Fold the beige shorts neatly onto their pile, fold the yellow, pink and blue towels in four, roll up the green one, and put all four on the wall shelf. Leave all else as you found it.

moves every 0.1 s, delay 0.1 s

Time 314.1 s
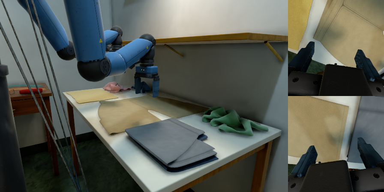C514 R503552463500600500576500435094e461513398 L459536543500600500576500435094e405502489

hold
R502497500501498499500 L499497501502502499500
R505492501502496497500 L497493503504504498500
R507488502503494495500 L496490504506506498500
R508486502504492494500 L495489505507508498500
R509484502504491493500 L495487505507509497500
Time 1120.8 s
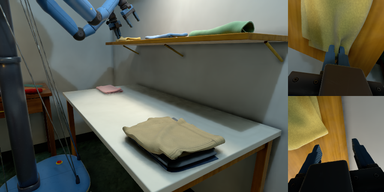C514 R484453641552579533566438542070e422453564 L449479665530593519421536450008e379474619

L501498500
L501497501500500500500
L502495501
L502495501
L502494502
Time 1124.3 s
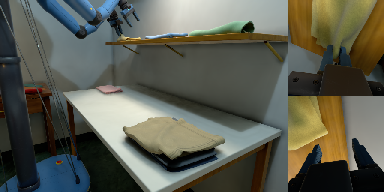C514 R484453641552579533566438542070e422453564 L452474667531593520421537451016e382470621

L501493501
L501494501500499499500
L501497500
hold
hold
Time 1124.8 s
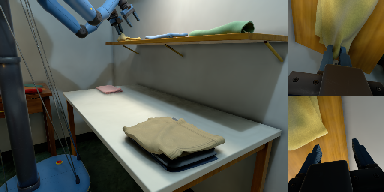C514 R484453641552579533566438542070e422453564 L452470667533592521422539450016e383469622

hold
L501500500503501496497
L502500501506501492500
L502500501506500491500
L503500501506500491497
L503501501506500490500
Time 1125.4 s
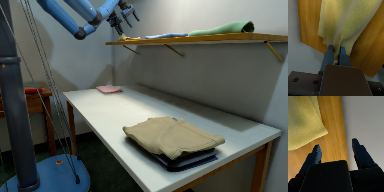C514 R484453641552579533566438542070e422453564 L453471667541587526426549453014e379473620

L503501502506500491500
L503502502505500493500
L503502501503500495500
L503503501502500497500
L504504501502500497500
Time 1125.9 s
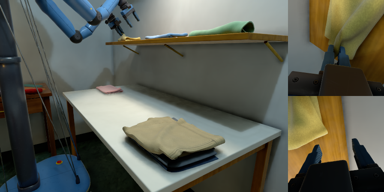C514 R484453641552579533566438542070e422453564 L455472668553578534434563459013e374479616

L504504501502500497500
L504504501502500497500
L504504501
L504504501501500498500
L503502501501500498500
